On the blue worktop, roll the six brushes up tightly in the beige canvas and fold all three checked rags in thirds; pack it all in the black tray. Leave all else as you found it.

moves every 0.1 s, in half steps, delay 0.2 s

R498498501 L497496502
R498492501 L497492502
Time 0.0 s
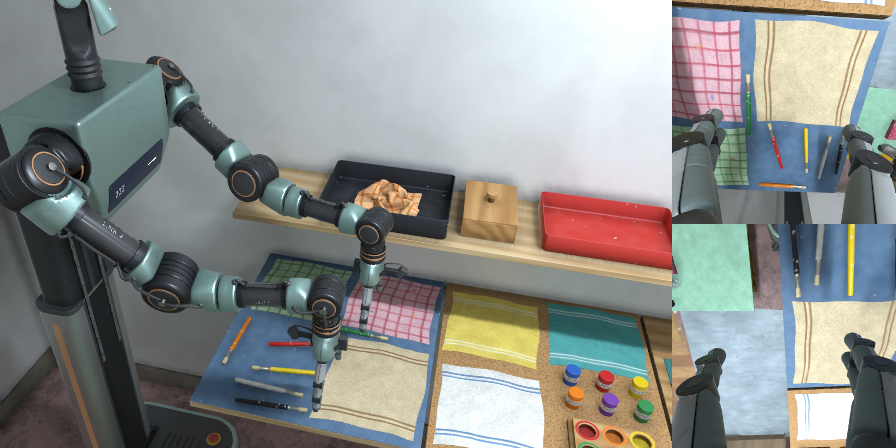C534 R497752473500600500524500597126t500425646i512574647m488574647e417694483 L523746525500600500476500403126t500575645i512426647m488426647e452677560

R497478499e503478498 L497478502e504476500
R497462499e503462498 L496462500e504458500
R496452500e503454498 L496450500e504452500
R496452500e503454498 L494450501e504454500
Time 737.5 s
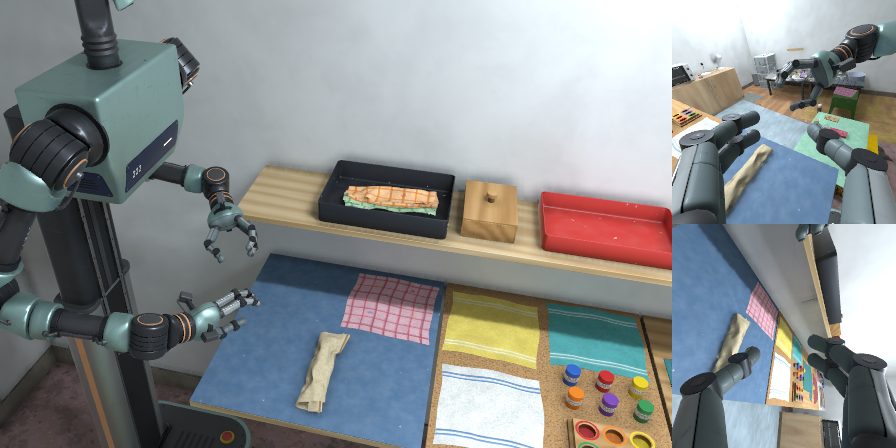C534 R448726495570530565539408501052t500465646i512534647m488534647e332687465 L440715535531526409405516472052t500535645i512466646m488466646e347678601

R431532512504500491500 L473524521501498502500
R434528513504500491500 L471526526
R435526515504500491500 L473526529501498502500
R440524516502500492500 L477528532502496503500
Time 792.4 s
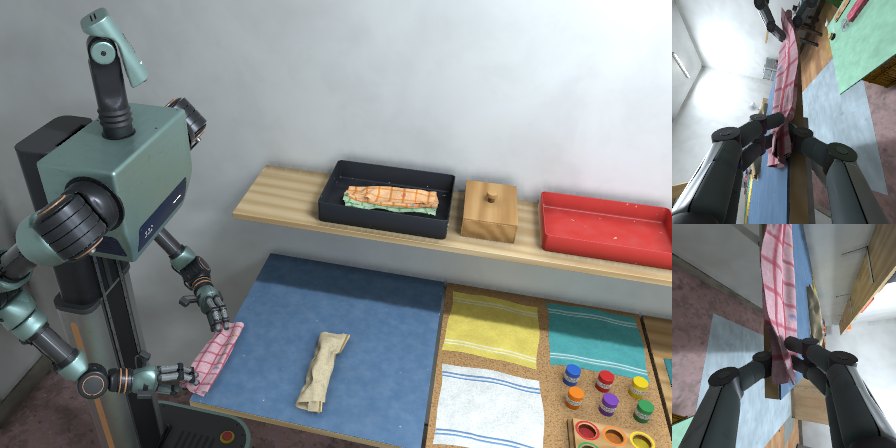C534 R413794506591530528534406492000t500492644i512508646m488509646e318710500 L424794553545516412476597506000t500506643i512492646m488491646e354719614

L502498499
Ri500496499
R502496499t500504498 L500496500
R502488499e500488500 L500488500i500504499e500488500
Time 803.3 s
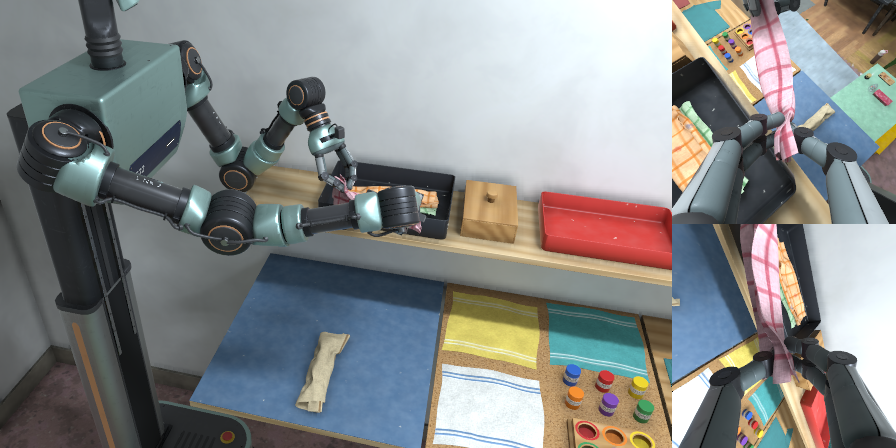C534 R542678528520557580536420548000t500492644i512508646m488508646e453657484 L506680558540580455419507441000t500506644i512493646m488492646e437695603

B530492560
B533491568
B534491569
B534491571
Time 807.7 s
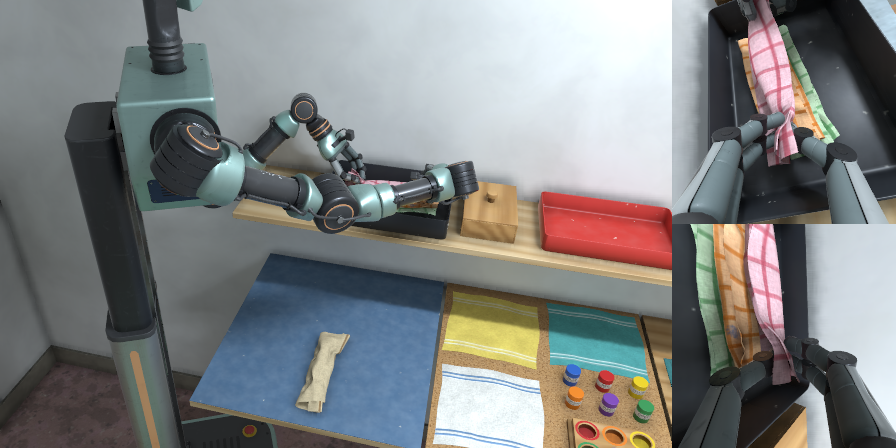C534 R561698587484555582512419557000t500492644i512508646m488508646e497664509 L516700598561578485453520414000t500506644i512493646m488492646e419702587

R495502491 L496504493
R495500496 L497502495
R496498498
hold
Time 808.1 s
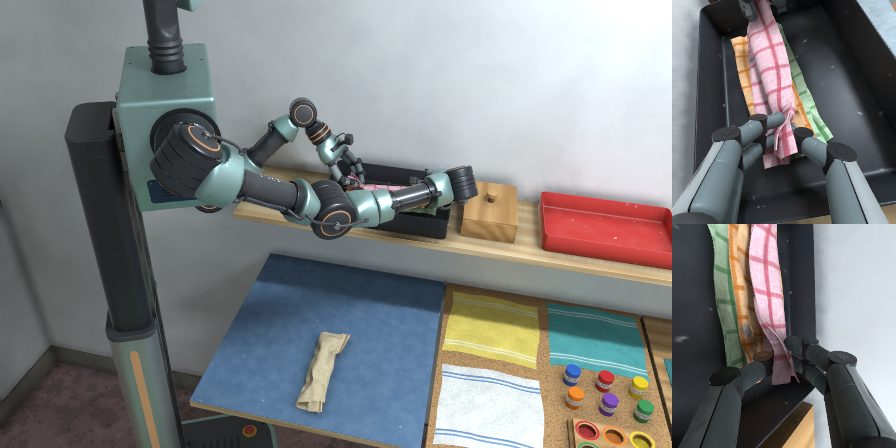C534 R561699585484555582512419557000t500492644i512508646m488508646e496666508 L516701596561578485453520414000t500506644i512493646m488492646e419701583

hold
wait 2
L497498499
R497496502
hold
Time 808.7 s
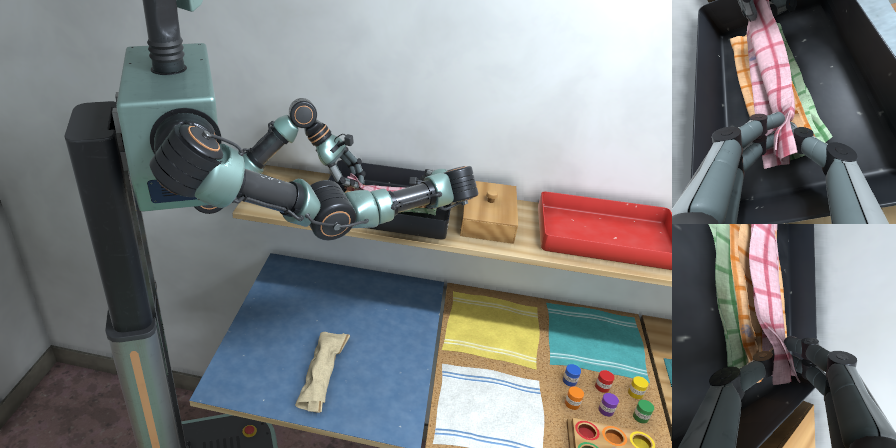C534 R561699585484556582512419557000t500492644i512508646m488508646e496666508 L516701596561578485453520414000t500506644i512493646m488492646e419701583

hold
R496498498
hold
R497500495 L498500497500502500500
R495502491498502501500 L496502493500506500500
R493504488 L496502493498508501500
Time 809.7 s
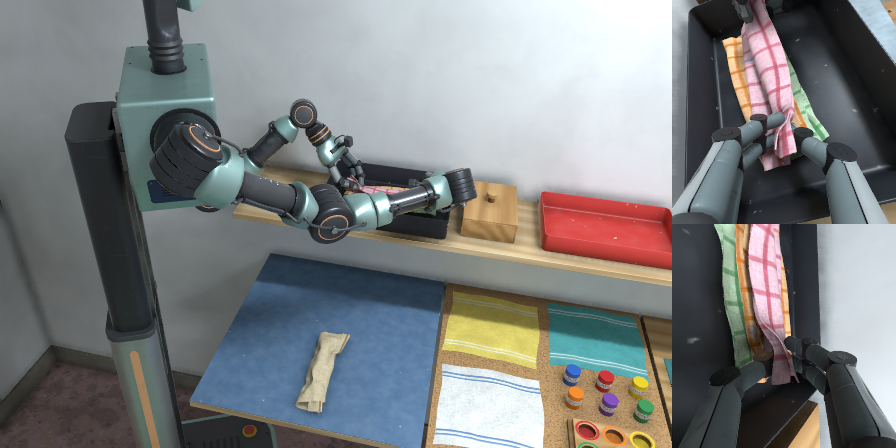C534 R560700583485557581513420558000t500492644i512508646m488508646e494668507 L515702595559578481447519417000t500506644i512493646m488492646e418702586

R494506490498502501500 L497506495498506501500
R495504491 L497504495498506501500
R497504495 L498504497500506500500
R496504498 L498504497500504500500
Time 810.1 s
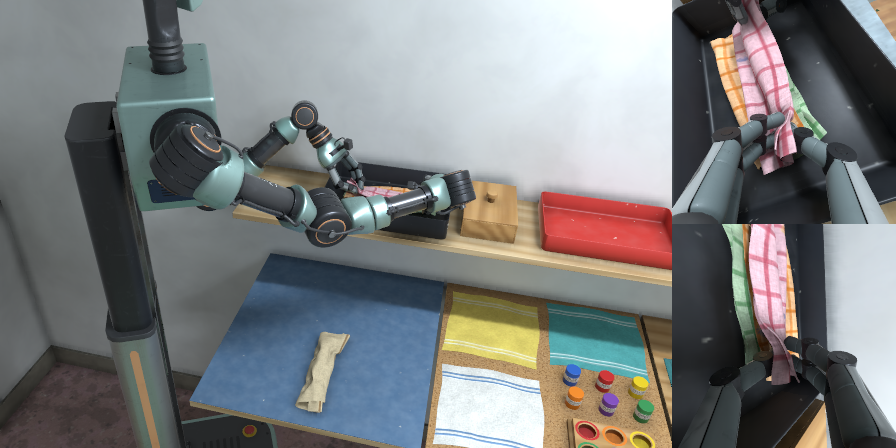C534 R560702581486558580514421560000t500492644i512508646m488508646e493670506 L515704593557579477443518420000t500506644i512493646m488492646e418702589

hold
hold
hold
hold
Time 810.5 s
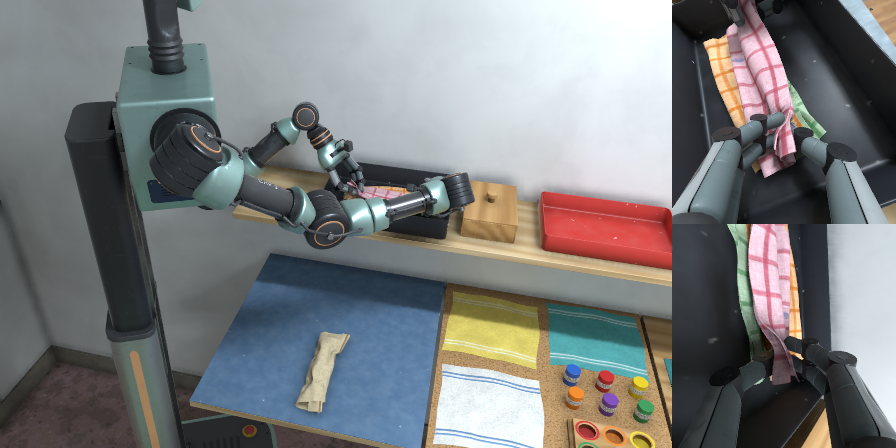C534 R560703581486558580514421560000t500492644i512508646m488508646e493670506 L515705593557579475441518421000t500506644i512493646m488492646e418702589

R497496499t500504499i500497499m500497499 L496498498500498500500t500497499m500503499
R498496501t500499500i500501500m500500499 L495500496498496501500t500502501i500499500m500500499
R498496504497500499500t500495501i500504501m500504501 L495500496498496501500t500507501i500495500m500496500
R498496504496500500500t500493501i500505501m500505501 L495500496498496501500t500508502i500494501m500495501
R499494503t500491501i500508501m500508501 L496500498497496502500t500510501i500492501m500492501
R500494500497502502500t500495500i500505500m500504500 L496500498495496503500t500506501i500495501m500495501
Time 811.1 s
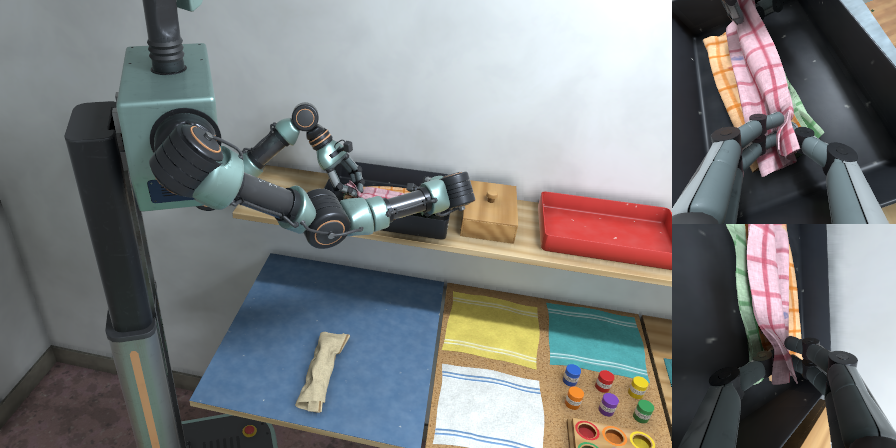C534 R560703582486559579514422561003t500490645i512510646m488510646e493669507 L515705593557579476443516419002t500510645i512490646m488490646e417702587

R500494500494502501500t500494500i500507500m500506500 L496502498493494504500t500506500i500494500m500494500
R499496498494500501500i500504500 L498502497493494504500
R501496497494500501500t500494500i500506500m500506500 L498500497493496504500t500505500i500495500m500495500
R501496495494500501500 L496500498493496504500m500495500
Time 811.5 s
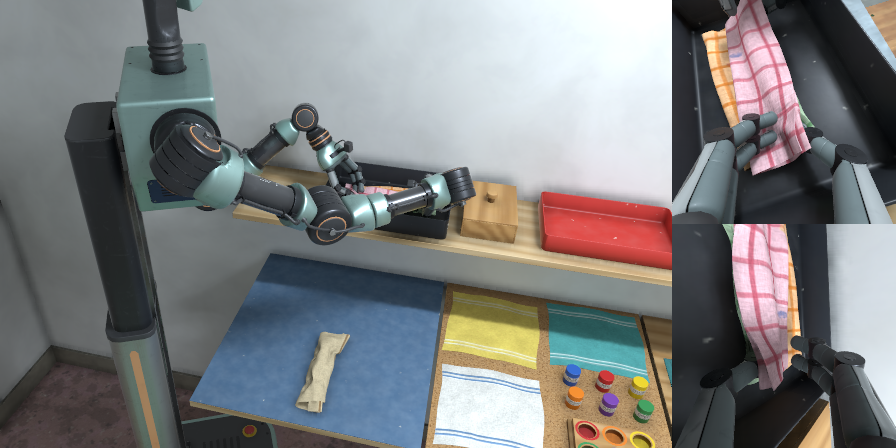C534 R560702582486562577516424563018t500482645i512517646m488517647e494668508 L514706592556579475446511417017t500518646i512483647m488484646e417702588

R500496493494500501500t500496500i500504500m500504500 L495500496493496504500t500505500i500495500m500492500
R501498490491502501500t500496500i500504500m500504500 L495498496495496503500
R499498487491502501500 L497498495497496502500t500505500i500494500m500491500
R499496487491502501500m500503500 L497498495497498502500i500496500m500493500
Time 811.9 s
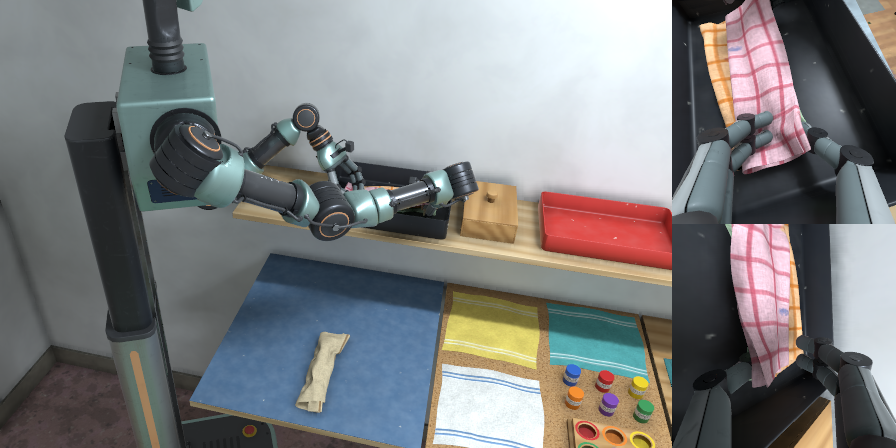C534 R561702581485565574517428567028t500477645i512522647m488522647e496666508 L514706591554580472448506415028t500523646i512478647m488478646e418702589

R500498484494504501500 L494498494497498502500t500505500i500494500m500491500
R498498485493504500500i500501500m500501500 L494498494497498502500t500504500m500493500
R496500486491502501500 L496498493497498502500t500505500i500495500m500492500
R497496488491502501500 L497498495498498501500t500505500i500496500m500493500
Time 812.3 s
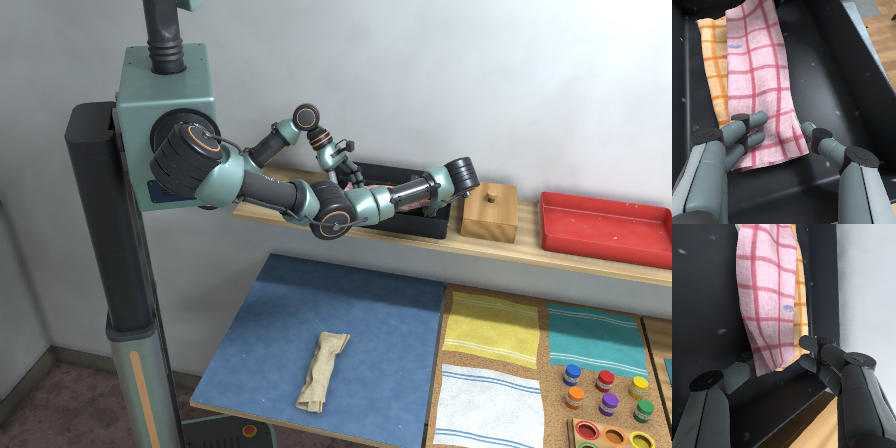C534 R562702578487570570519432571033t500474645i512524647m488525647e495667508 L513706591553580471450503414040t500528646i512473647m488469646e418702589

R497496488494502501500 L497498495498498501500t500505500i500495500m500493500
R497496488494502501500 L496498493t500505500i500495500m500494501
R497496488491502501500 L495498491500498500500t500505500i500495500m500494500
R497494488493502500500 Li500496500m500496500
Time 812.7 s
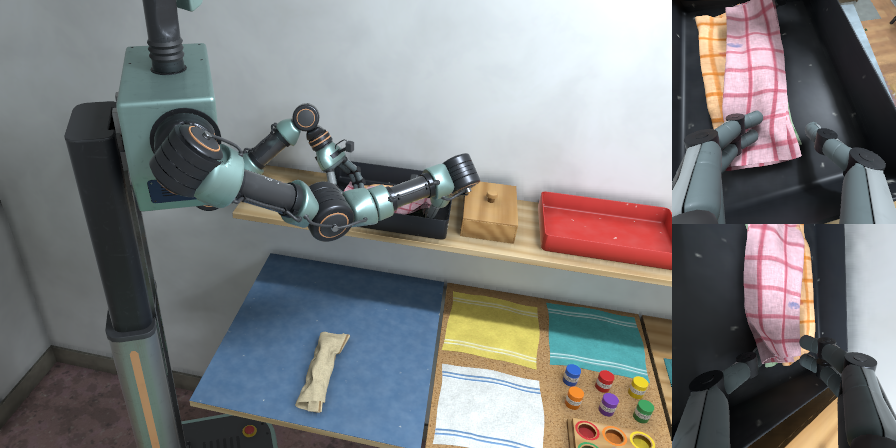C534 R562702576487573567520436574034t500474645i512525647m488525647e495667508 L513706590553580471451500413052t500534646i512468647m488462646e418702587

R495496491496502500500 L495498496m500498500
Lm500501500
hold
Lm500503501
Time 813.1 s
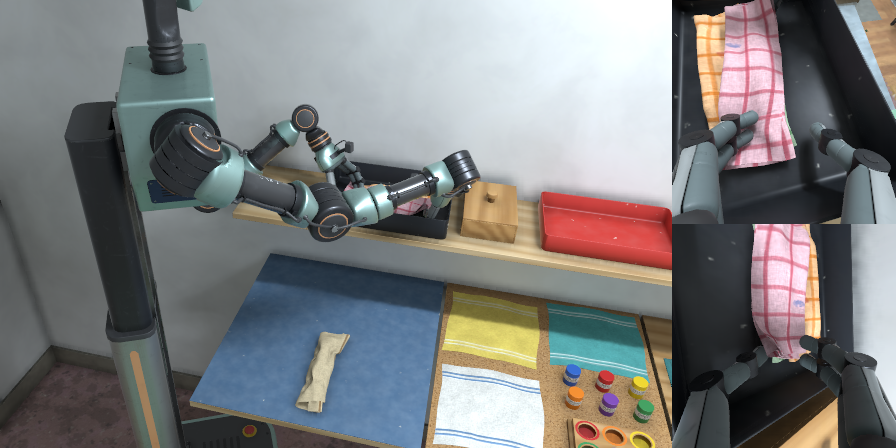C534 R562702573488576563522440577034t500474645i512525647m488525647e495667508 L513706589553580471452501412060t500538646i512464647m488458646e418702585

Lm500503501
Lm500504500
hold
Lm500503500
Lm500503500
hold
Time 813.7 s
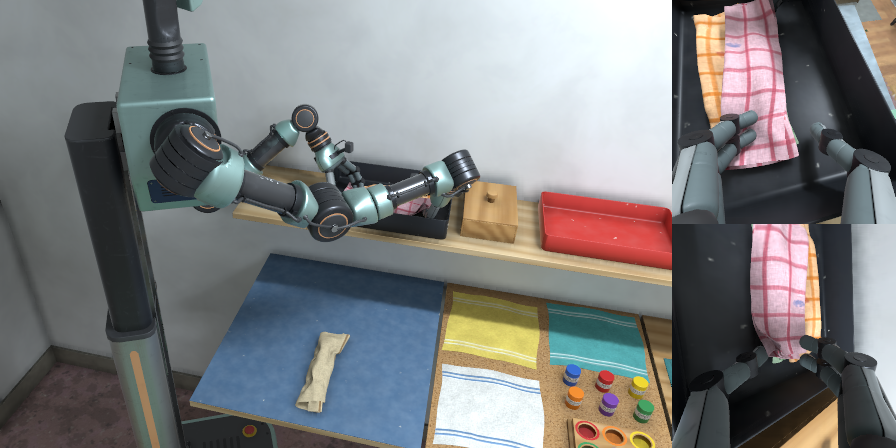C534 R562702574488576563522440577034t500474645i512525647m488525647e495667508 L513706589553580471452501412058t500538646i512463647m488462647e418702585

R499498498498500501500
R502500496492500502500
R503500494489500502500
R501500495490500503500
R502498496492500502500
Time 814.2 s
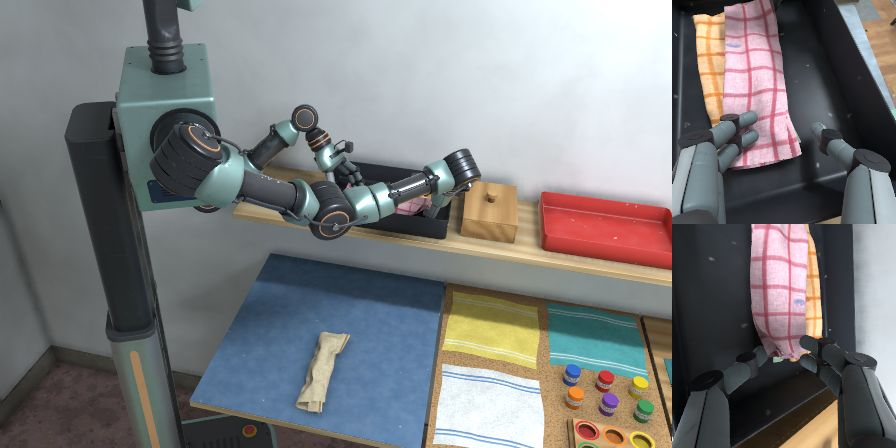C534 R562702573487579560522443579034t500474645i512525647m488525647e496665509 L513706589553580471452501412057t500538646i512463647m488464647e418702585

R504498495494500501500t500499500
R503498494494500501500
R505498493494500501500i500501500m500501500 Lm500500499
R506494494494500501500t500499500
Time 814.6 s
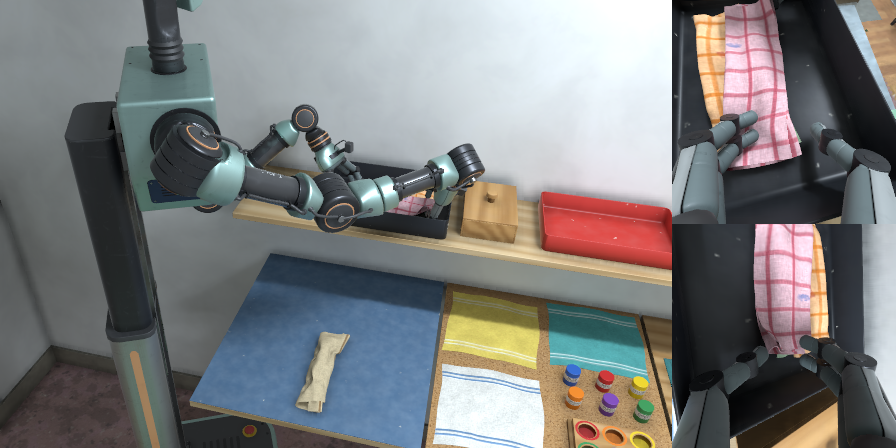C534 R564702572485582556523448582034t500474645i512525647m488525647e498661510 L513706589553580471452501412057t500538646i512463647m488464647e418702585

R506492494 Lm500499500
R502488496498500501500t500499500i500501500m500501500 L498492501
R499484498 L498484501
R496478500t500499500i500501500m500501500 L499476503
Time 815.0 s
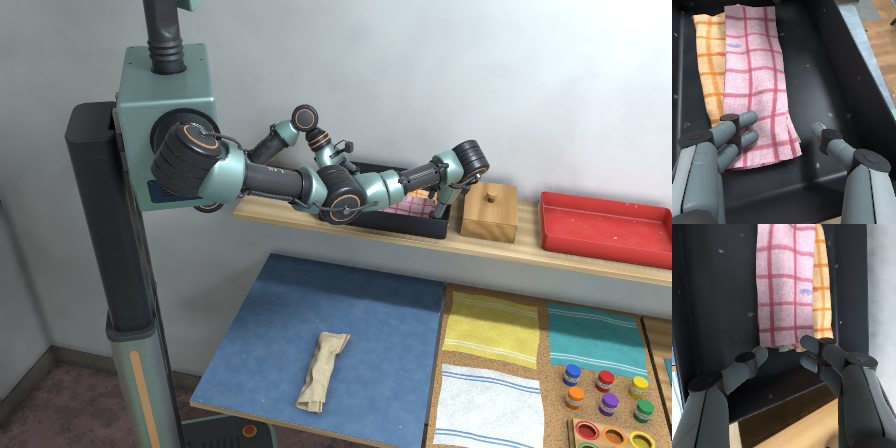C534 R565702571485583553524451584036t500473645i512526647m488526647e501656510 L513706589553580471452501412057t500538646i512463647m488463646e418702585

R494472501 L502474503501500497500
R494470501t500499500i500502500m500502500 L502474503
R494468501i500501500m500501500 L502472503
R493468500t500498500i500502500m500502500 L502472503502500499500
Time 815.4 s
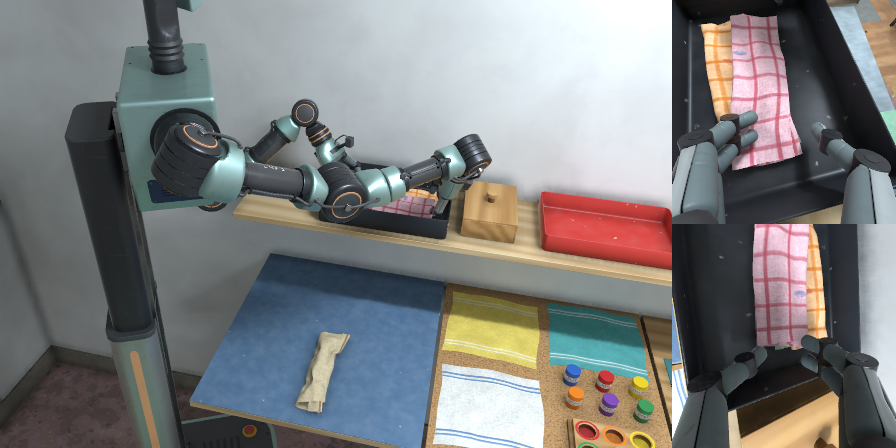C534 R565697572484584553524451584038t500472645i512527647m488527647e501656510 L513701590554579472452501412058t500538646i512463647m488463647e421701587

R493468500499502498500t500499500i500501500m500501500 L501472502
R495468499t500499500i500501500m500501500 L503470501502500499500
R494466497497504499500t500499500 L504468502
R494464497496506498500i500501500m500501500 L504470502501500497500
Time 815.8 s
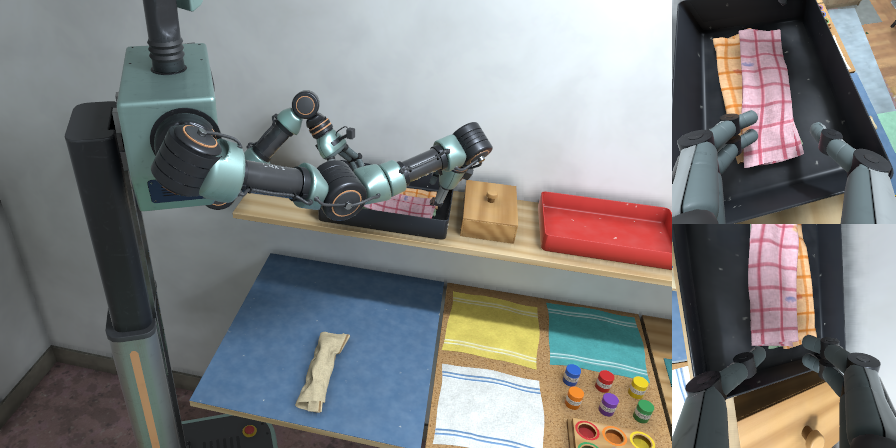C534 R565691572485584552524452584041t500471645i512528647m488528647e501656511 L514695590554579472452502412058t500538646i512463647m488463647e426701588

R494466497496508498500 L505470501502498496500
R493464495496508498500t500499500i500501500m500501500 L505468501
R493462495496508498500i500501500 L507466500502500499500
R495472496496506498500 L504476500502500499500
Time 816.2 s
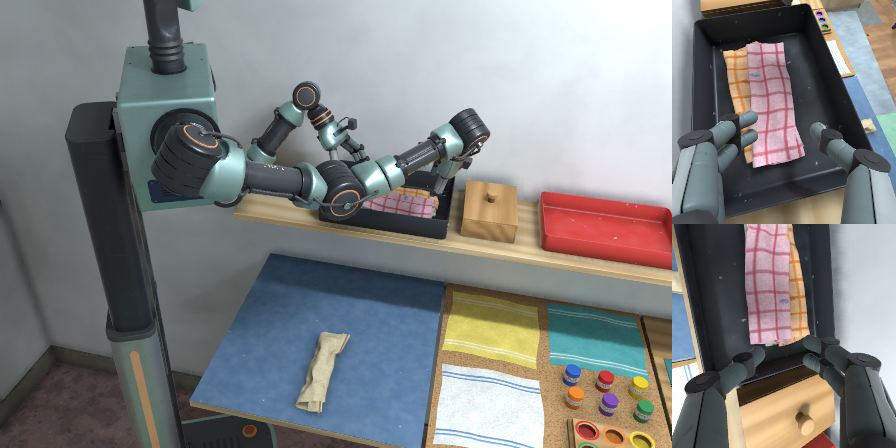C534 R564683572489585551528453584042t500470645i512529647m488529647e499656512 L516689591556579474453504412058t500538646i512463647m488463647e431699588

R496486498
hold
L497498499
hold
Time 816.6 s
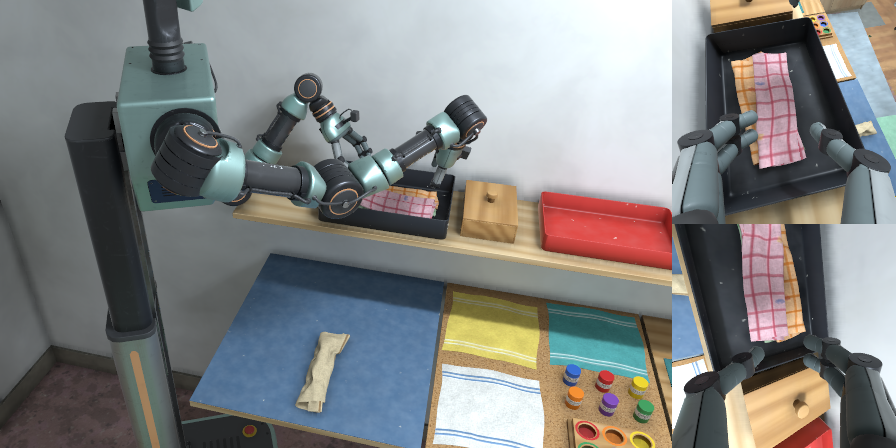C534 R564679571492587549530455584043t500469645i512530647m488529647e499656513 L517685592556579474453505412058t500538646i512463647m488463647e434698588

hold
B499501500
B493506504
B481514509
B469523514
B460531519
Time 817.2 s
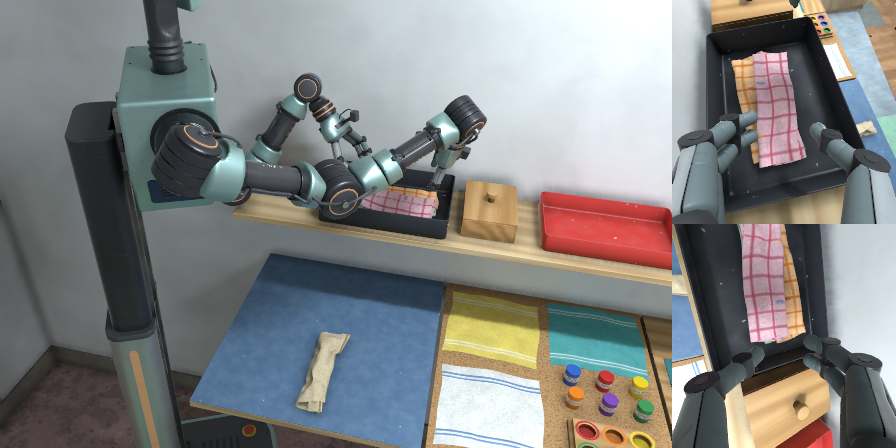C534 R563680572491586550529455584043t500469645i512530647m488529647e495656516 L515685593556579475453505412058t500538646i512463647m488463647e430698590

B456534521
B454535522
B458532520
B465527517
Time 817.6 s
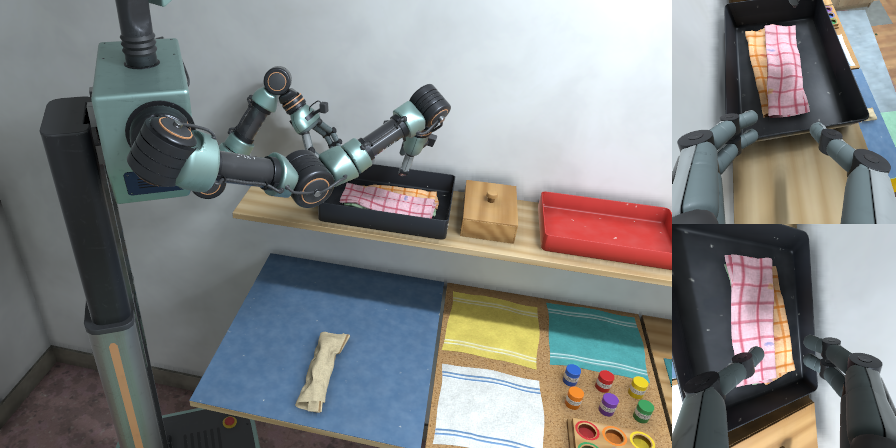C534 R537678591489587549524455586043t500469645i512530647m488529647e475656531 L489685609558579478458505409058t500538646i512463647m488463647e404698601

B477518512
B489509506
hold
hold
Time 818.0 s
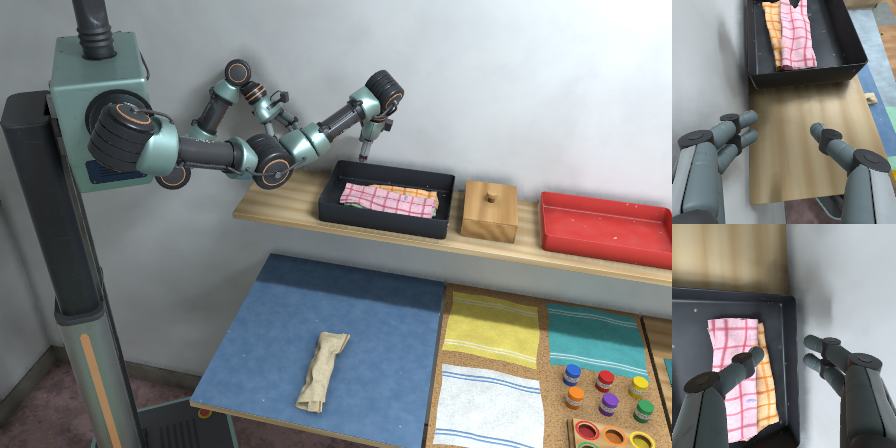C534 R519679605487587548520455587043t500469645i512530647m488529647e462655540 L470685620559578480463505407058t500538646i512463647m488463647e390698607

hold
hold
hold
hold
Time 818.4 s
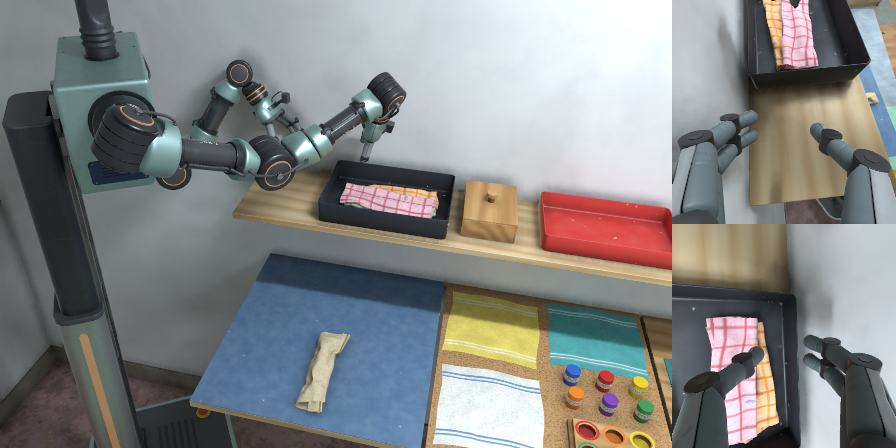C534 R522680603486586548521455587043t500469645i512530647m488529647e463656540 L473685619558579481463505407058t500538646i512463647m488463647e390698607

hold
hold
hold
R499500487503506501500
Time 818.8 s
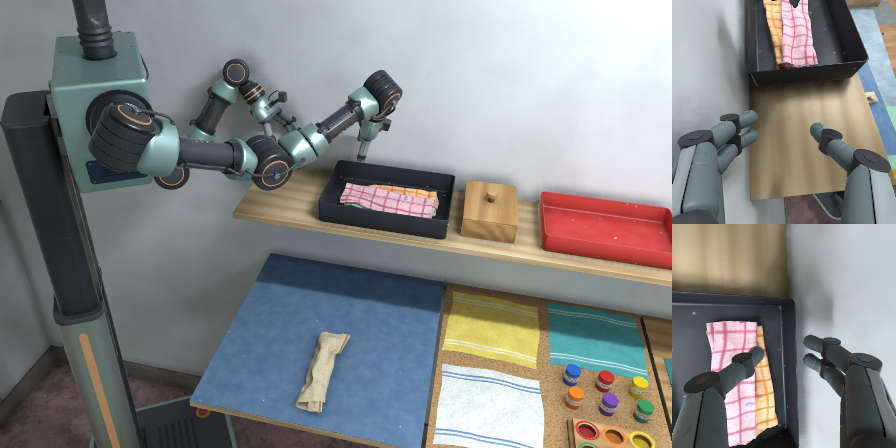C534 R520679604487587548520455587043t500469645i512530647m488529647e462656540 L471685620559579481463505407058t500538646i512463647m488463647e390698607

R492498479504510500500
R489498474505512501500
R490496471505514501500
R491498468505516501500
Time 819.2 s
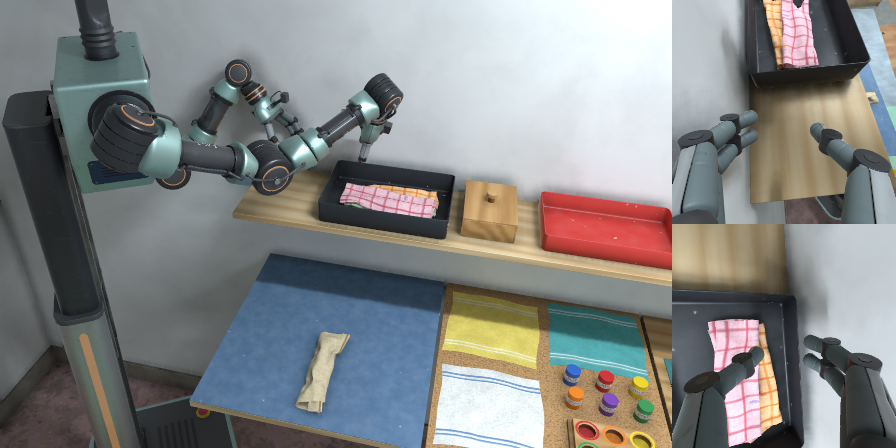C534 R520679601489586551525453585043t500469645i512530647m488529647e461661538 L472685619559579481463505407058t500538646i512463647m488463647e390698607

R492500466505516501500t500499500i500501500m500501500
R491502461505518501500
R491502457507520500500
R490502450507522500500t500499500i500501500m500501500
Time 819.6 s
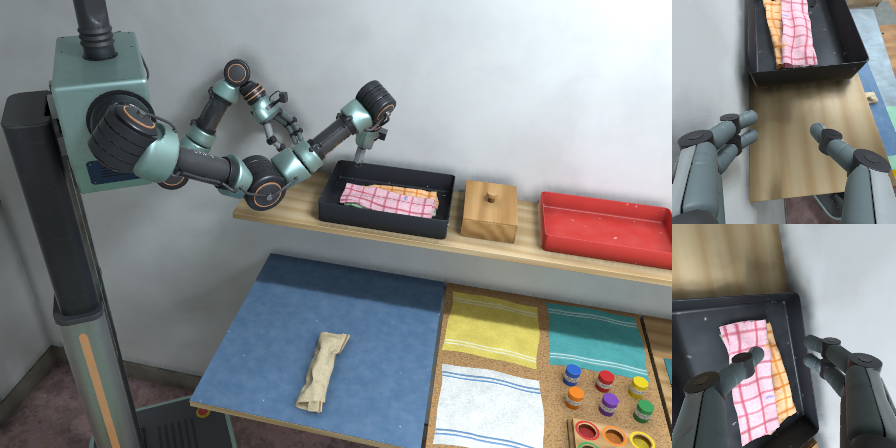C534 R519679595495583555535450579044t500469645i512530647m488530647e457670533 L471685619559579481463505407058t500538646i512463647m488463647e390698607

R487502445505524501500t500499500i500501500m500502500
R483502438504526500500
R481504432504528500500t500498500i500502500
R479510424501528502500
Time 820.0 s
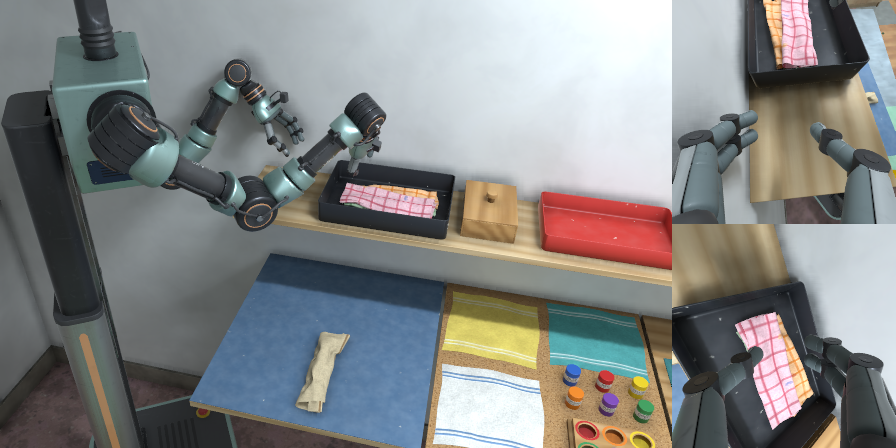C534 R517680584505580559549446569046t500468645i512531647m488531647e452680526 L471685619559579481463505407058t500538646i512463647m488463647e390698607

R478514422499528503500m500501500
R480520433499522503500
R485524446498516504500t500499500i500501500m500501500
R487528454496512505500
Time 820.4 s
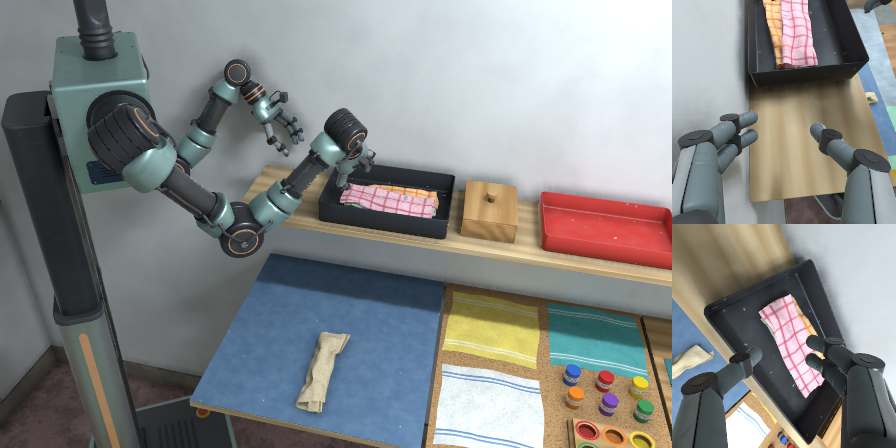C534 R513683568517580558562446557049t500466645i512532647m488532647e445689513 L471685619559579481463505407058t500538646i512463647m488463647e390698607

R487530457495512503500m500501500
R485534458496512505500
R485538458494512506500t500499500i500501500m500501500
R486540460494510506500
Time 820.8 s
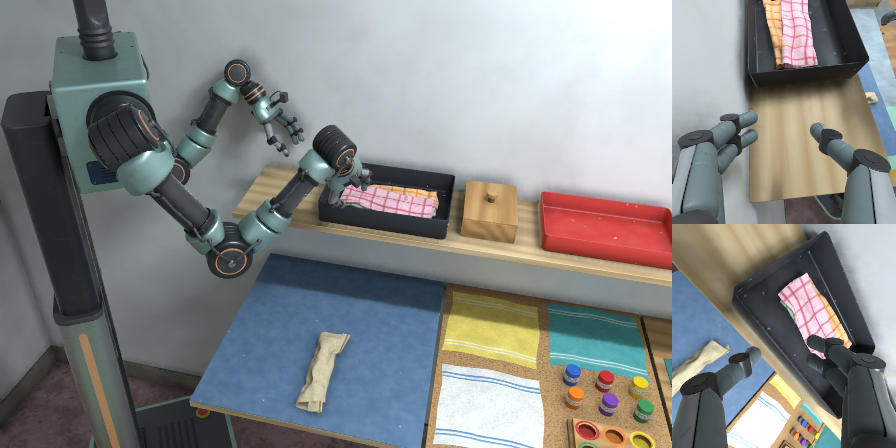C534 R510689557520582554569449551050t500466645i512533647m488533647e441693503 L471685619559579481463505407058t500538646i512463647m488463647e390698607

R486544460494510506500i500501500m500501500
R487544461495512507500
R488544463495514507500t500499500i500501500m500501500
R488546463494514506500
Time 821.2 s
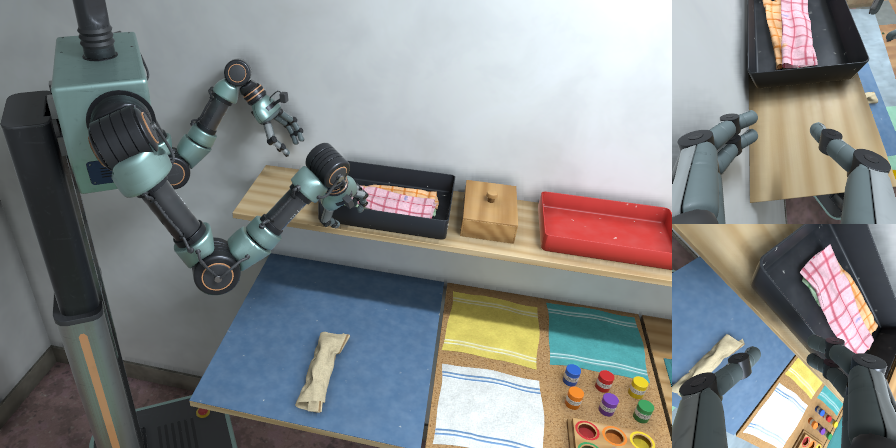C534 R508699549520585549576455547051t500465645i512534647m488533647e436696494 L471685619559579481463505407058t500538646i512463647m488463647e390698607

R486546464494512506500
R486546469492514507500
R487546473492516507500i500501500m500501500
R489548477494516506500
